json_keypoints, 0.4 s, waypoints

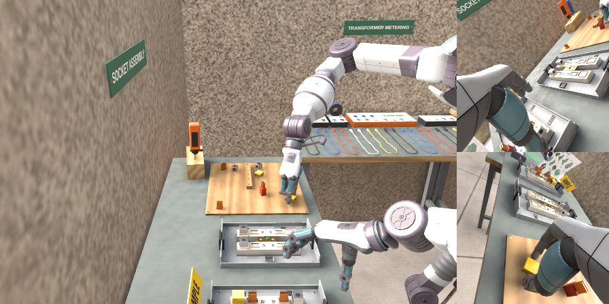R 585 -134 880, -1 -1 -100, 35 94 -1, 22, tips 21 28 153, 22 87 155, 8 55 93. L 557 345 971, 31 -4 -95, -84 45 -30, 119, tips 21 14 152, 30 -130 154, 6 -130 154. Base. Camera 698 1068 1592, 9 -91 -41, -100 -9 -1
{"right": {"points": [585.8, -132.8, 1000.2, 577.7, -153.7, 880.5, 592.6, -114.5, 880.0], "thumb": [21.4, 28.5, 153.4], "index": [22.3, 87.0, 154.5], "middle": [8.5, 54.6, 93.0]}, "left": {"points": [519.1, 349.5, 1085.0, 498.3, 376.4, 950.6, 615.4, 313.9, 991.8], "thumb": [21.5, 13.6, 151.9], "index": [29.9, -129.6, 153.6], "middle": [5.8, -130.2, 154.5]}, "base": [0.0, 0.0, 0.000]}

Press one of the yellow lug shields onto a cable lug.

{"right": {"points": [585.9, -132.8, 1000.2, 579.2, -150.0, 880.4, 591.2, -118.3, 880.0], "thumb": [21.4, 34.5, 153.4], "index": [22.3, 83.0, 154.5], "middle": [8.4, 54.8, 93.3]}, "left": {"points": [519.1, 349.7, 1084.8, 498.2, 376.5, 950.3, 615.4, 314.1, 991.6], "middle": [5.8, -130.1, 154.5]}, "base": [0.1, -0.1, 0.000]}
